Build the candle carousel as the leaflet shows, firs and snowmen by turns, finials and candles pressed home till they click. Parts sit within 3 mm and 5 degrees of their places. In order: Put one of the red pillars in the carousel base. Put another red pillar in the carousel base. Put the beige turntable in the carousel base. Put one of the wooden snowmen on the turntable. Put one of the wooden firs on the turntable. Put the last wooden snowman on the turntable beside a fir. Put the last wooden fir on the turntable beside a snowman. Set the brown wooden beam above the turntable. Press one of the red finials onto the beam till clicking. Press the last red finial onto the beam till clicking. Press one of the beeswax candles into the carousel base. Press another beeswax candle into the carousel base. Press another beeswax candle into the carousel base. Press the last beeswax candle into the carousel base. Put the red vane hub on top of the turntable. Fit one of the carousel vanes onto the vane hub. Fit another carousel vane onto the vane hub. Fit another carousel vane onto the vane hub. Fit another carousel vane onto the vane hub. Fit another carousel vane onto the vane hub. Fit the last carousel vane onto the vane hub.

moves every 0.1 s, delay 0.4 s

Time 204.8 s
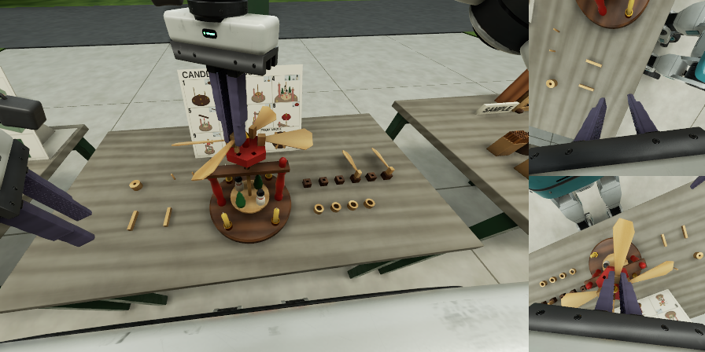C552 R486556315498600495409500541011e559504303 L419578281500600500558500419045e364525233 E494552

R500505499
R500505499
R499505498501500500500
R499505498502500499500
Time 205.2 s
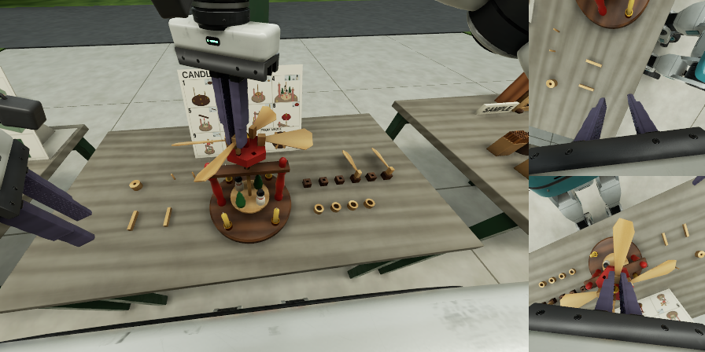C552 R486558316498600495409500542011e560505304 L419578281500600500558500419045e364525233 E494552

R499504498502499499500
R499504498502499499500
R499504498502500499500
R499503499
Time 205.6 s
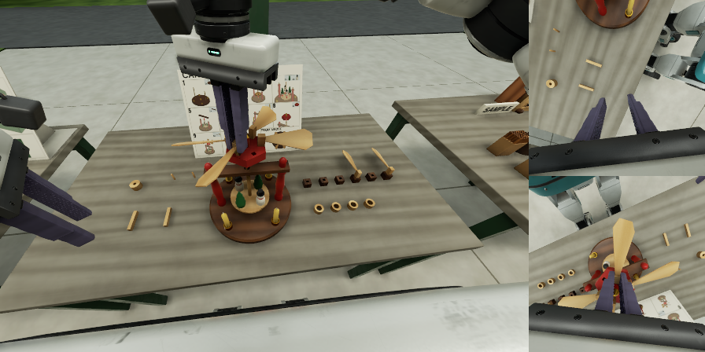C552 R486561315498600496409500542011e560506304 L419578281500600500558500419045e364525233 E494552

hold
hold
hold
R500500499500500500510
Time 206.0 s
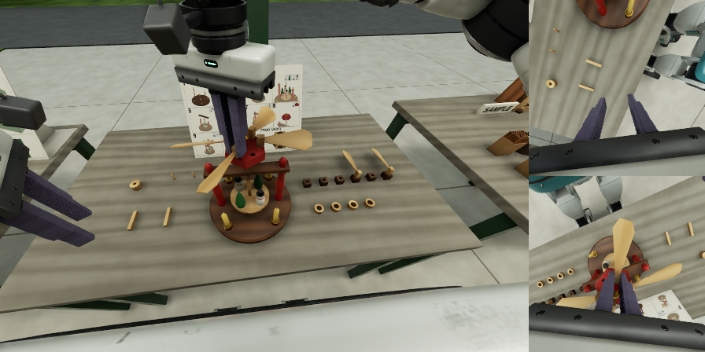C552 R485563314500600499409500541011e559505304 L419578281500600500558500419045e364525233 E494552

R500500500500500500506
R500500500
hold
R500493500
R500481500
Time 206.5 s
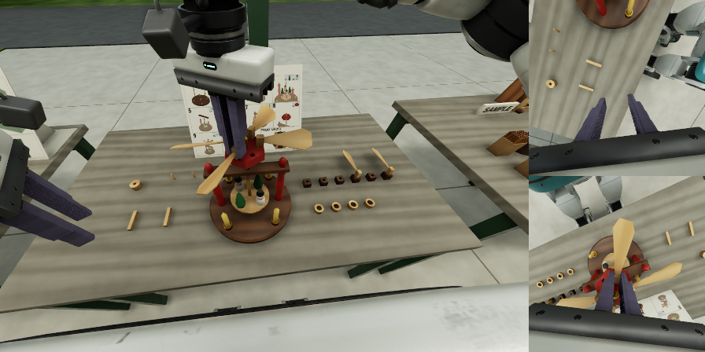C552 R485563314500600499409500541011e559505304 L419578281500600500558500419045e364525233 E494552

R506475502500499500517
R516478505500497500500
R531484510500495500500e524494496
R545489515500493500500
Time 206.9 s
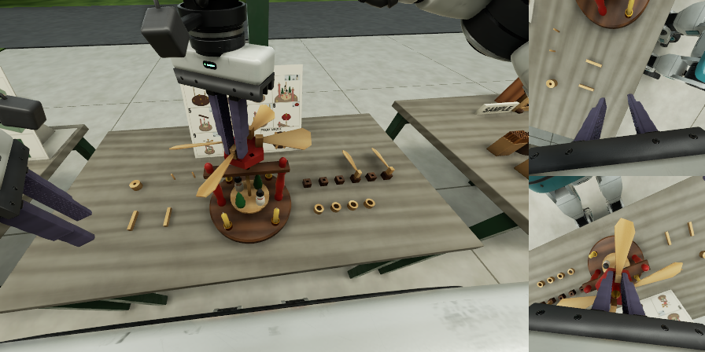C552 R485562314500600499409500541017e559505304 L419578281500600500558500419045e364525233 E494552

R554494519500491500500e544499493
R557500520499490499500e545500490
R557505519499491499500e543507490
R556509519500491499500e541514490
